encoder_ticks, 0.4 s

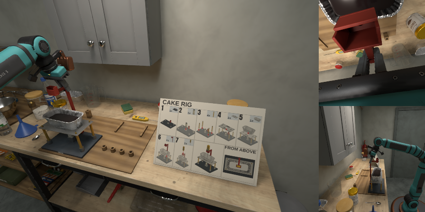R joints 0 -12 88 -3 85 10, 580 -15 297, 33 -6 -94, 18 98 0, 12. Base. Camera -114 -593 611, 86 14 -49, 14 -99 -5
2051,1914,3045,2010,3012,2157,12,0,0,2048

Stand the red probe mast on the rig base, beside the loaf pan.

2051,1910,3064,2010,2997,2158,0,0,0,2048
